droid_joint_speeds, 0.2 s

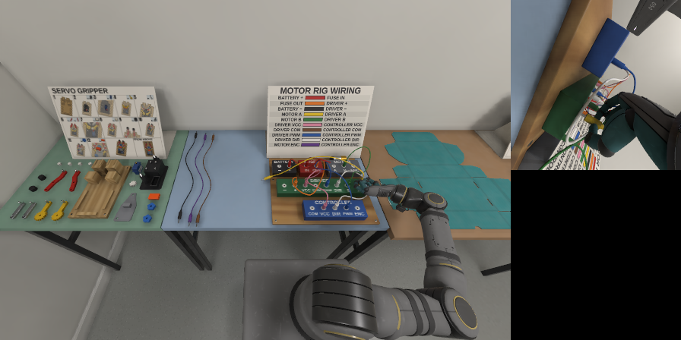R joints 101 111 90 79 -30 76 -169, 463 -231 75, 92 29 -26, -28 96 8, 0, tips 15 32 90, 16 50 91, 5 38 53. Torso joints 555. Base. Head 0 52. Camera 14 157 701, 62 0 -79, 0 -100 0

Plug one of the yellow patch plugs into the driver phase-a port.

[0.00, 0.00, 0.00, 0.00, 0.00, 0.00, 0.00, 1.00, 0.000, 0.000, 0.000, 0.000, 0.000, 0.000, 0.000, 0.000, 0.000, 0.000, 0.000, 0.000, 0.00, 0.00, 0.00]
